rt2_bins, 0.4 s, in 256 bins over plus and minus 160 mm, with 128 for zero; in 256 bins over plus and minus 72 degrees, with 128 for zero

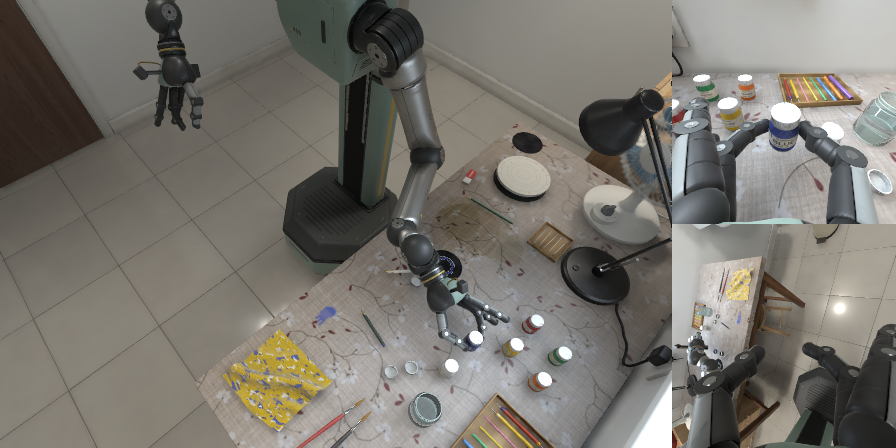R 526 8 304, 33 56 -76, 30 -83 -48, 42, tips 0 -31 145, 23 101 131, 0 29 146, -23 101 131. L 333 787 73, 18 93 -31, 98 -18 0, 29, tips 0 24 145, 23 -87 141, 0 -22 146, -23 -85 142. Camera 753 789 965, -37 -41 -83, -74 67 0

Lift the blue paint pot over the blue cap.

0 116 174 78 89 156 85 167 128 128 128 128 128 128 128 128 128 128 128 128 149 75 151 128 128 100 226 128 128 128 128 128 128 128 128 128 128 130 129
